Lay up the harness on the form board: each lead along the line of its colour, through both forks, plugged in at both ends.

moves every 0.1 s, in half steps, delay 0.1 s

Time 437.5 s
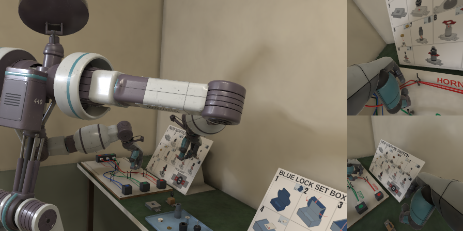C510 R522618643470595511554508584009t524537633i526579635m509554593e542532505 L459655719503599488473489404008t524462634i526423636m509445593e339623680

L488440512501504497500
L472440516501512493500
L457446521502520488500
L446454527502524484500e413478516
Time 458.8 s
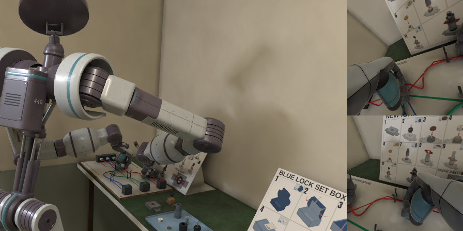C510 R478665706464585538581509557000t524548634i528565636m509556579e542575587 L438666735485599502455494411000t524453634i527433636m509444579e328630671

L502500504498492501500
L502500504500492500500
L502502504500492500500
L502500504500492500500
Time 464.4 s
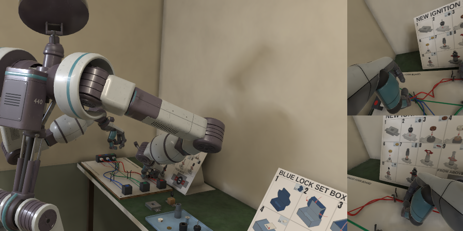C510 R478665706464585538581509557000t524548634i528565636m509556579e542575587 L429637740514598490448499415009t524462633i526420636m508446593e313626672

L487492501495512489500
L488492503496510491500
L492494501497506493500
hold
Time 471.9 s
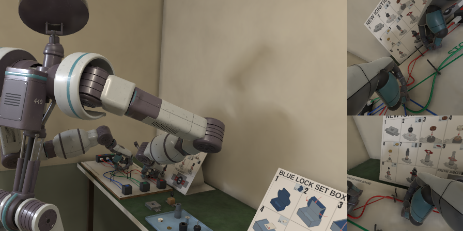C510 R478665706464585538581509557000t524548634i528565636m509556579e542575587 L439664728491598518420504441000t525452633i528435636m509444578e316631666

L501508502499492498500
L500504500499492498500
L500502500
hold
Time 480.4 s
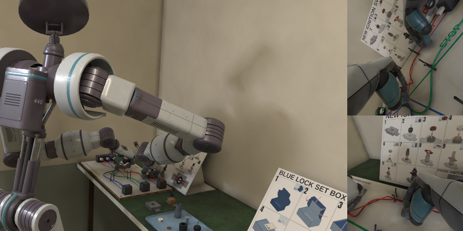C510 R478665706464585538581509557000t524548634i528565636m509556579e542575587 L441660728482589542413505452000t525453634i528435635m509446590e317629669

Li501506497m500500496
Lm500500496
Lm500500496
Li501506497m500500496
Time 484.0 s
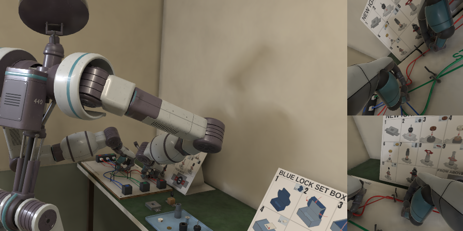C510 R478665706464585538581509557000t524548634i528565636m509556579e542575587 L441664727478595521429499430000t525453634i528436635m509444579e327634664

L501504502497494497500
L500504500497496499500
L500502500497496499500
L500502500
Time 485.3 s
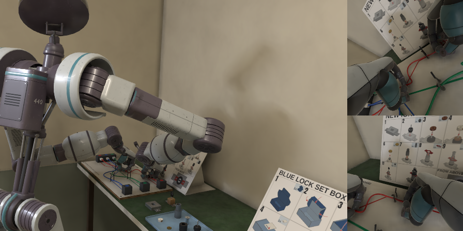C510 R478665707464585538581509557000t524548634i528565636m509556579e542575587 L442665729483598512434498425000t525453634i528436635m509444579e329635663

L502502506494496496500
L506500508496496495500
L506500508496498495500
L503502507496498495500
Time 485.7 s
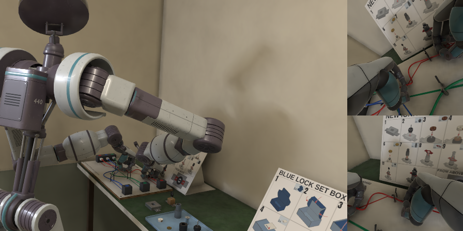C510 R478665706464585538581509557000t524548634i528565636m509556579e542575587 L443665730486599508436497423000t525453634i528436635m509444579e330635663

L503500507496496495500
L502502506494496496500
L502500506494496496500
L503500507496494495500
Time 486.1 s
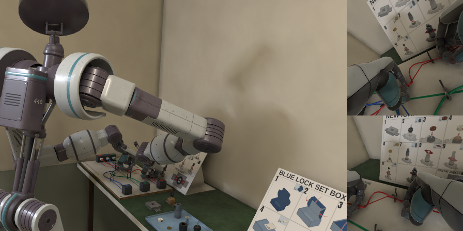C510 R478665706464585538581509557000t524548634i528565636m509556579e542575587 L444665731489599503438496422000t525453634i528436635m509444579e332635663

L503502507496494495500
L503502507496494495500
L503500507497496497500
L503500507497496497500
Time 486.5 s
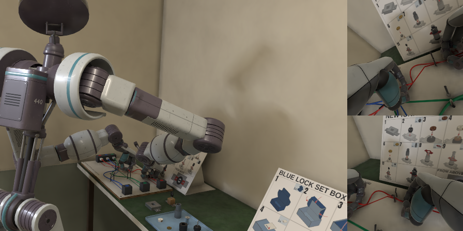C510 R478665706464585538581509557000t524548634i528565636m509556579e542575587 L445665732492600500441495419000t525453634i528436635m509444579e333635662

L501500508497494497500e504496505
L501502506495494498500
L502502506497494497500
L502502506497494497500
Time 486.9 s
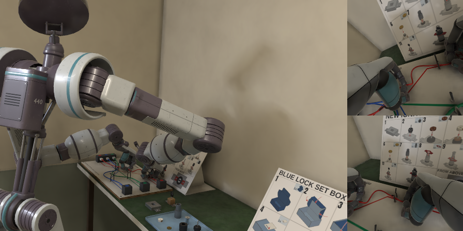C510 R478665707464585538581509557000t524548634i528565636m509556579e542575587 L445666734494600497444494417000t525453634i528436635m509444579e334635663

L502500506497492499500
L501498508497492499500
L501500508497494499500
L501500506497494499500
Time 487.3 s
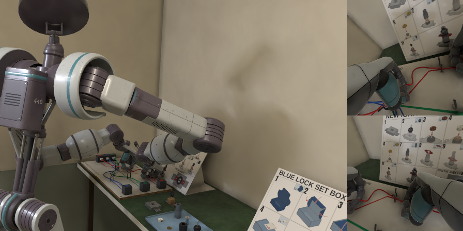C510 R478665706464585538581509557000t524548634i528565636m509556579e542575587 L446666735495600494449493415000t525453634i528436635m509444579e336635662

L501502506497492499500
L501502506497492499500
L501500506497492499500
L502500506499492498500
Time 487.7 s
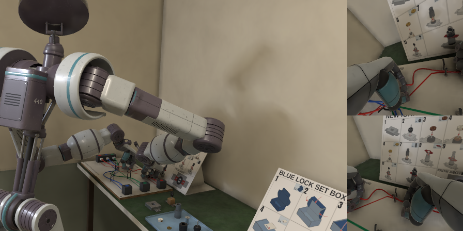C510 R478665706464585538581509557000t524548634i528565636m509556579e542575587 L446666736497600492454491412000t525453634i528436635m509444579e338636662

L502500506499494498500
L500500504497494499500
L499500507497492499500
L501502506499492498500
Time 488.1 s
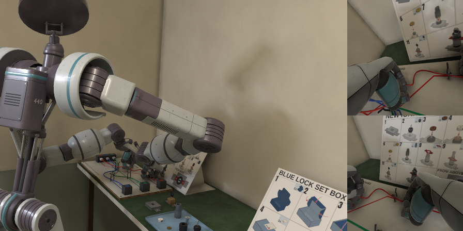C510 R478665706464585538581509557000t524548634i528565636m509556579e542575587 L446666737499600490459490409000t525453634i528436635m509444579e340636661

L500502504499494498500
L500500504499494498500
L501500506499492498500
L500500504497492499500
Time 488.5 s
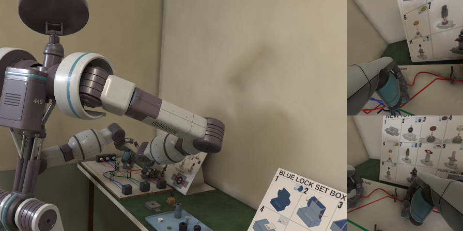C510 R478665706464585538581509557000t524548634i528565636m509556579e542575587 L446666738501599489464490407000t525453634i528436635m509444579e341636661

L500500504497492499500
L501500506499492498500
L501502506499492498500
L500500504499494498500
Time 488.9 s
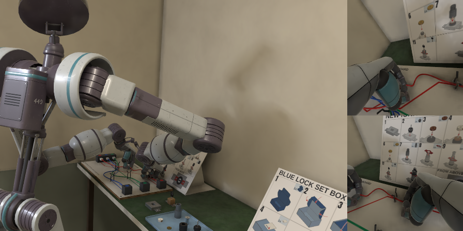C510 R478665706464585538581509557000t524548634i528565636m509556579e542575587 L447666739503599488469490405000t525453634i528436635m509444579e342637660

L500500504499494498500e498496510
L500500504499492498500e492492517
L501500506497492499500e493490518
L501500506497492499500e496490515
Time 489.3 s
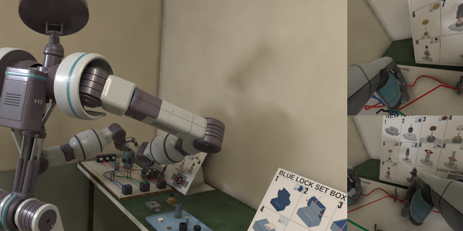C510 R478665707464585538581509557000t524548634i528565636m509556579e542575587 L447666740505599487474489404000t525453634i528436635m509444579e341635663

L500502504499492498500
L500502504499494498500
L500500504499494498500
L501500506500492500500
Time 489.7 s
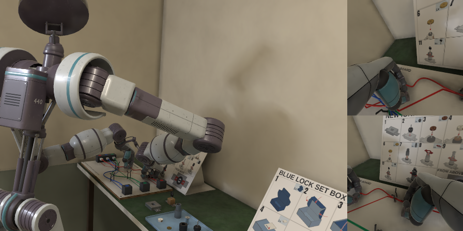C510 R478665706464585538581509557000t524548634i528565636m509556579e542575587 L446666741506599487479489403000t525453634i528436635m509444579e341635663

L500502504500492500500
L502500504499494498500
hold
L501500502
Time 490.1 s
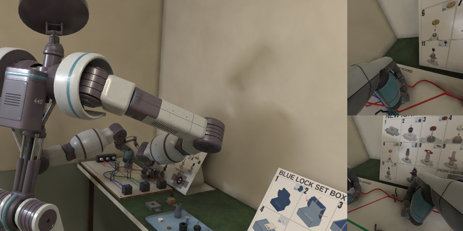C510 R478665706464585538581509557000t524548634i528565636m509556579e542575587 L446666742508599487483489402000t525453634i528436635m509444579e342635662

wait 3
Lt500495497i501504497m500500501
Lt500503498i500494499m500501506
Lt500512500i498483500m500500507
Lt500515502i498481501m500502510
Lt500514503i498486501m500501509
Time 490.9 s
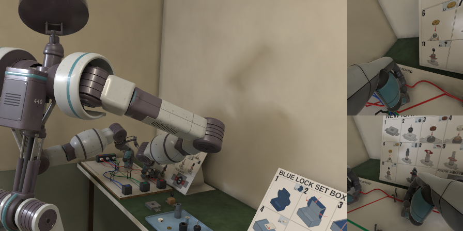C510 R478665706464585538581509557000t524548634i528565636m509556579e542575587 L447666742508599487483489402005t524460633i527425635m509445585e343635662

Lt500509500i499494500
Lt500504499
Lt500499499
Lt500497499
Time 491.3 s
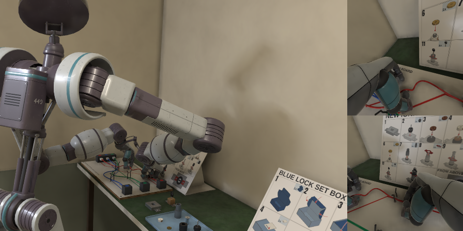C510 R478665706464585538581509557000t524548634i528565636m509556579e542575587 L447666742508599487483489402018t524469633i525415635m509446593e343635662

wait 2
L499498498
L498498494
L498498494
L498498494
L498498496
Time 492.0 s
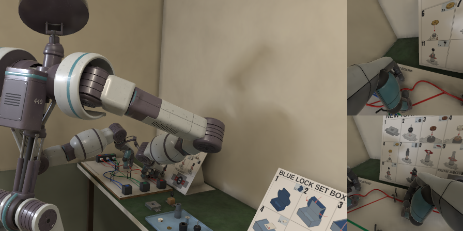C510 R478665706464585538581509557000t524548634i528565636m509556579e542575587 L446665741508599487483489402018t524469633i525415635m509446593e342636662

L498498496
hold
L500500500
hold
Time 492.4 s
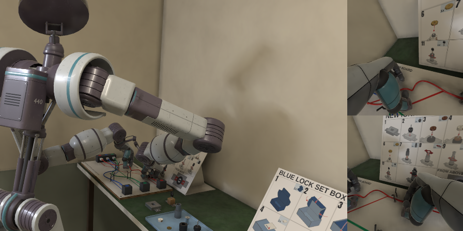C510 R478665706464585538581509557000t524548634i528565636m509556579e542575587 L446665740508599487483489402018t524469633i525415635m509446593e342636662

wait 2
L499498498t500504500i499496500
L500498496
L500498496
L500498496
L500498496
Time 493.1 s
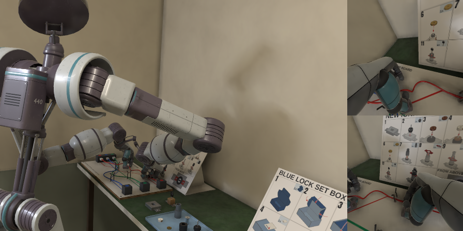C510 R478665706464585538581509557000t524548634i528565636m509556579e542575587 L446665740508599487483489402023t524472633i525411635m509446593e342636661

L499498494
L499498494
L498498494
L498498496
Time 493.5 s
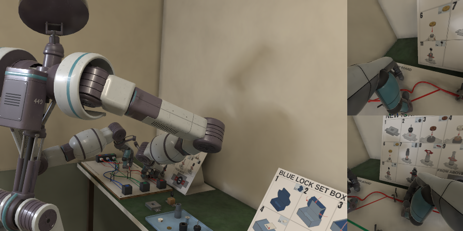C510 R478665706464585538581509557000t524548634i528565636m509556579e542575587 L446664738508599487483489402023t524472633i525411635m509446593e341636661

L500498496
L499498494
L499498494
hold
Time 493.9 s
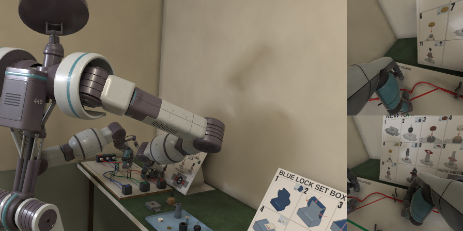C510 R478665707464585538581509557000t524548634i528565636m509556579e542575587 L446664737508599487483489402023t524472633i525411635m509446593e341637660

hold
hold
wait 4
L501502497501504502500t500497500i501504500
L502502495503508503500t500495500i501505500
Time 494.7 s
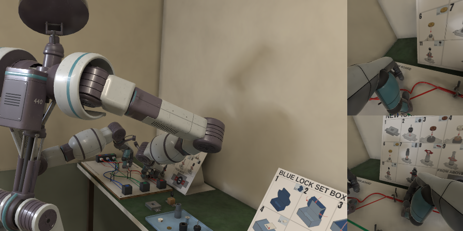C510 R478665706464585538581509557000t524548634i528565636m509556579e542575587 L446664737507599488481489402021t524471633i525413635m509446593e341636660

L502502495506512504500i501505500
L501502493509516505500i500505500
L501502493511518504500i500505500
L501504493510518502500t500498500i501505500
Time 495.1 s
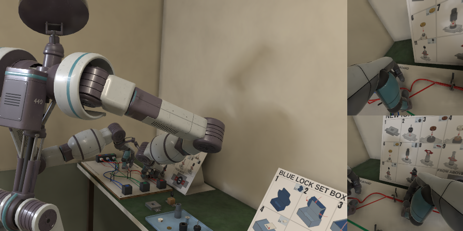C510 R478665706464585538581509557000t524548634i528565636m509556579e542575587 L446664736502600493471494404014t524467633i526419635m509446593e338636661

L501504493508518503500t500497500i501505500
L502502490508520503500t500497500i501505500
L502502490510518502500t500496500i500505500e474494511
L501504493510516502500i500505500e475494508
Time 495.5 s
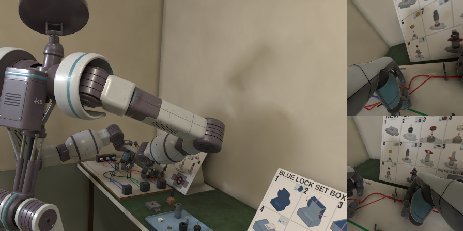C510 R478665706464585538581509557000t524548634i528565636m509556579e542575587 L446665734499600501457500410007t524463633i527426635m509446593e333635663

L500502496507516501500t500497500i500505500
L500500496504512500500t500497500i501505500
L500502496503506501500t500496500i501505500
L501502497502502499500t500495500i501505500
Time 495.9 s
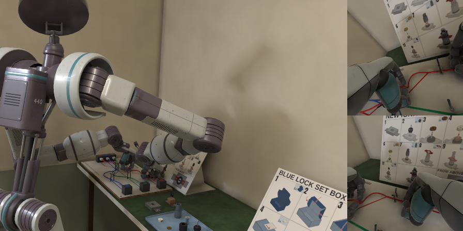C510 R478665706464585538581509557000t524548634i528565636m509556579e542575587 L446665733498600504450503413001t524460633i528431636m509446593e330634663

Lt500495500i500505500
Lt500495500i500505499
Lt500495500i500504499
Lt500499500
Lt501497498i501503498
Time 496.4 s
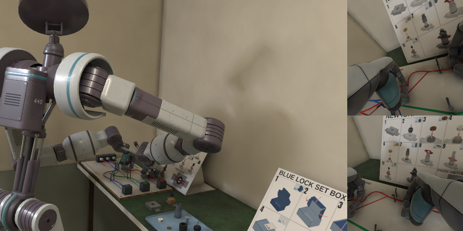C510 R478665706464585538581509557000t524548634i528565636m509556579e542575587 L446665733499600505450503413000t524456634i528435636m509446593e330634663

Lt500494497i501506496m500500496
Lt501492496i502507495
Lm500500496
Lm500500496
L499500498497500499500m500500496
L498498496496500495500m500500496
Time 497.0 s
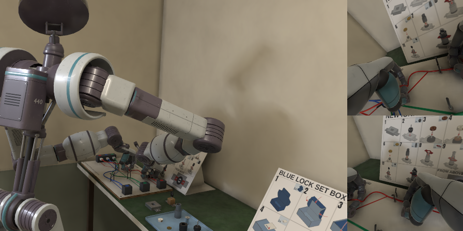C510 R478665706464585538581509557000t524548634i528565636m509556579e542575587 L446665733499600504450503413000t525456633i529435635m509445586e330634663

L498498496497502493500m500500496
L498500496497502493500m500500496
L498500496495500493500m500500496
L500498496495500493500
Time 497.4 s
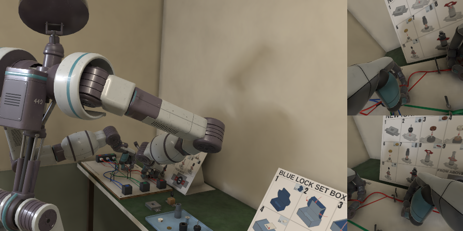C510 R478665706464585538581509557000t524548634i528565636m509556579e542575587 L446665732504600501450503414000t525456633i529435635m509445582e328635662

L500498496495500493500m500499498
L500500496495500493500
L498500496498500494500m500499499
L498500496498502494500
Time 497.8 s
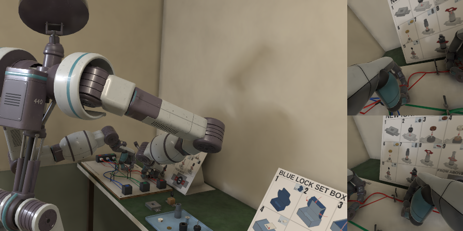C510 R478665707464585538581509557000t524548634i528565636m509556579e542575587 L447665731508600498450502414000t525456633i529435635m509444579e326636661

L500500496495502493500
L501500497495500493500
L500500496495500493500
L500500496495500493500
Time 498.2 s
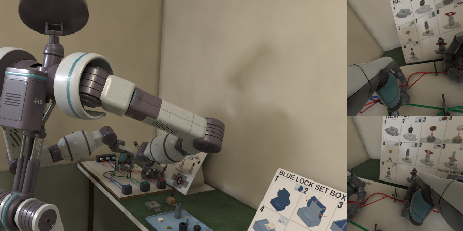C510 R478665707464585538581509557000t524548634i528565636m509556579e542575587 L447665730513599495449502414000t525456633i529435635m509444579e325636660

L500500496497500493500
L500500496497502493500
L498500496495502493500
L499500498495500493500
